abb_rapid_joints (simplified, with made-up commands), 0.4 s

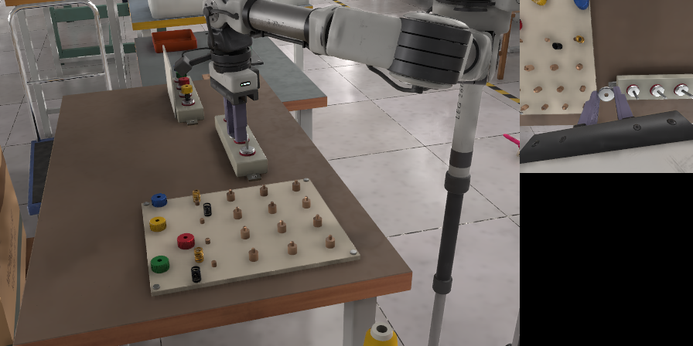R joints -54 105 81 115 72 91 108, 669 -40 103, -1 0 -100, 18 -98 0, 26. Torso joints 585. Base. Camera 862 936 527, -21 -86 -46, -97 25 -4
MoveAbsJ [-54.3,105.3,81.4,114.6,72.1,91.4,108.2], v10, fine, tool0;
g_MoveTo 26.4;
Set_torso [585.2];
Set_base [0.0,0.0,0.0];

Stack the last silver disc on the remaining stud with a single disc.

MoveAbsJ [-40.0,106.9,82.6,113.2,71.1,90.1,99.7], v300, fine, tool0;
g_MoveTo 20.5;
